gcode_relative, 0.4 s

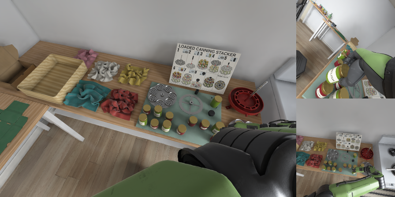R 145 -493 173, 33 16 -93, 51 80 32, 43, tips 16 17 124, 24 75 125, 6 75 125, -10 43 56. Base. Head -25 57. Camera 113 -31 853, 49 -23 -84, -42 -91 0

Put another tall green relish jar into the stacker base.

G91 G1 X-32.5 Y-75.9 Z18.2 A-5.3 B1.6 C-3.1 S28.2
